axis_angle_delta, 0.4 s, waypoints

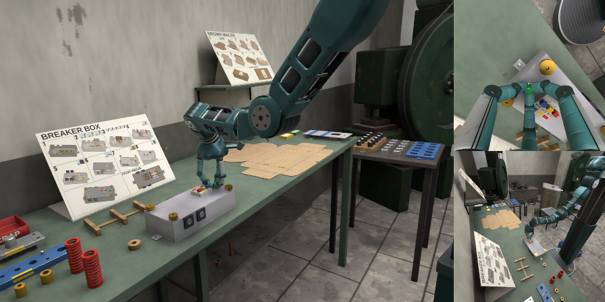R 584 -11 75, 1 -1 -100, -47 88 -1, 9, tips 0 -14 152, 11 6 151, -10 6 152. Base. Camera -164 500 433, 77 -58 -27, -62 -79 -6

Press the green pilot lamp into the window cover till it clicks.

position: -0.7 -0.1 -1.6; rotation: 0.09 0.99 -0.06 0.9; gripper: 0.0; thumb: -0.1 1.7 -0.9; index: -1.9 -1.1 -1.2; middle: 2.2 -1.3 -1.5
